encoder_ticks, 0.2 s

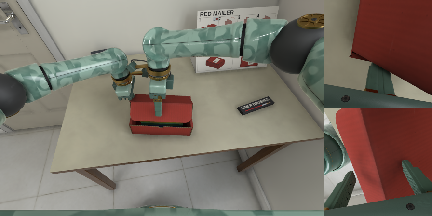R joints 95 5 -107 74 129 -91 7, 461 10 173, -15 0 -99, 99 -5 -15, 80. L joints 75 23 -90 70 105 -85 -20, 540 125 87, -1 -12 -99, -100 3 0, 0. Torso joints 364. Base. Head 0 55. Camera 128 0 620, 57 0 -82, 0 -100 0
3126,2100,831,2895,3518,1009,2133,80,2904,2312,1027,2839,3238,1084,1816,0,364,0,0,2048,2048,2673

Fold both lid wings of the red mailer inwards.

3130,2101,807,2920,3477,1055,2140,77,2899,2310,1026,2836,3234,1090,1813,3,363,0,0,2048,2050,2674
